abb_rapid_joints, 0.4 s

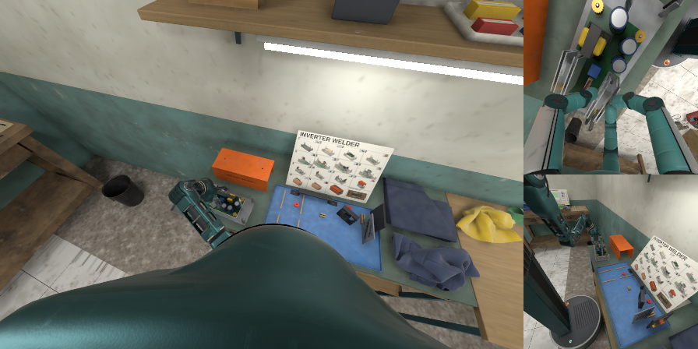R joints -55 15 94 -37 -89 -120, 374 303 100, 3 0 -100, -98 20 -2, 17, tips 0 -30 153, 9 5 146, -9 5 147. Torso joints 782. Base. Camera 99 14 843, 53 10 -84, 19 -98 0
MoveAbsJ [-55.4,15.5,93.6,-37.2,-89.5,-119.5], vmax, fine, tool0;
g_MoveTo 17.0;
Set_thumb [0.0,-30.0,153.2];
Set_index [8.9,5.1,146.1];
Set_middle [-8.8,5.1,146.9];
Set_torso [782.3];
Set_base [0.0,0.0,0.0];

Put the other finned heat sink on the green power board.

MoveAbsJ [-57.0,14.5,93.4,-39.4,-88.4,-117.4], vmax, fine, tool0;
g_MoveTo 2.0;
Set_thumb [0.0,-5.8,143.1];
Set_index [1.8,1.1,141.2];
Set_middle [0.3,0.0,140.9];
